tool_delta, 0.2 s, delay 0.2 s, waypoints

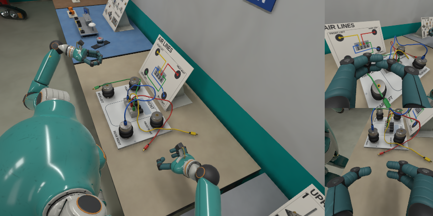R 60 720 467, -47 58 67, 82 0 58, 30, tips 0 -24 130, 12 23 130, -12 23 130. L -283 635 985, 96 25 -8, -9 3 -100, 0, tips 0 2 126, 12 0 128, -12 -1 129. Base. Camera 1668, 4 70 71, 100 -6 0

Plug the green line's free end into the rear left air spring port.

R500500500500500500499t500499500i500500500m500501500 L421505531501526498500t500496498i500503499m500504497 B500500500
